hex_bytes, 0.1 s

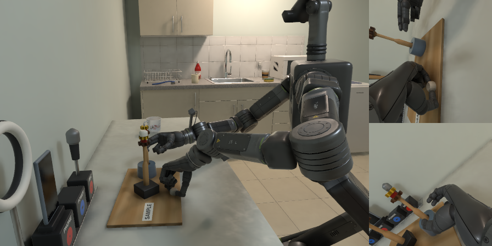R -118 359 917, -46 21 -86, -88 0 47, 42, tips 15 18 124, 24 75 125, 6 75 125, -10 40 67, -22 39 60. L -46 442 736, -32 91 -27, 67 2 -74, 11, tips 17 -27 107, 18 -63 108, 6 -44 74, -10 -41 66, -22 -39 60. Base. Camera 453, 0 27 96, 100 1 0

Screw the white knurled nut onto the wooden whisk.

8008008008008008008F88008008008008008008008008008008008008008008007F47FD7E3800800800FFF8077E47F98038157F4800800800800800800800800800800800800
